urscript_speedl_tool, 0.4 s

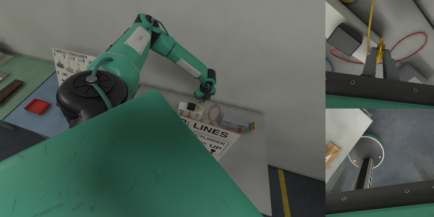R 531 250 -96, 0 100 0, 54 0 -84, 110. L 245 712 536, 8 100 5, 96 -9 27, 12. Base. Head 57 56. Camera 845, 0 83 56, 100 0 0

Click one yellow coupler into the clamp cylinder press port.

speedl(in_tool([-0.001, 0.001, 0.000, 0.00, 0.00, 0.00]), a=5) # right
rq_move(0) # right
speedl(in_tool([-0.256, 0.069, 0.045, 0.10, -0.06, 0.65]), a=5) # left
rq_move(254) # left
set_base([0.000, 0.000, 0.000])
set_head([0.00, 0.00])
